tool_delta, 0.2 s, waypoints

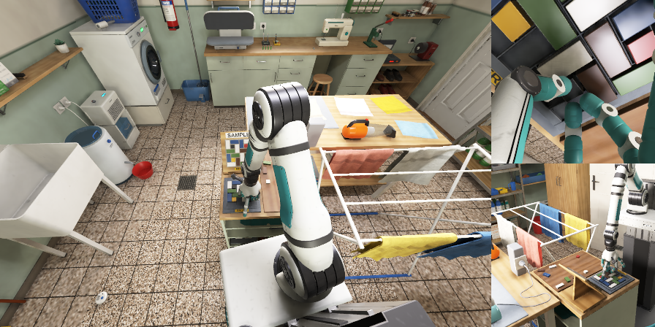R 23 848 457, 0 100 0, 100 0 7, 15, tips 0 -16 145, 98 -32 140, 9 12 145, -9 12 145, -97 -32 141. Base. Camera 885, 0 78 63, 100 0 0

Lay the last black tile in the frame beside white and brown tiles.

R503503490500500500519t500492502i514495489m506509502r494508501l486496490 B500500500
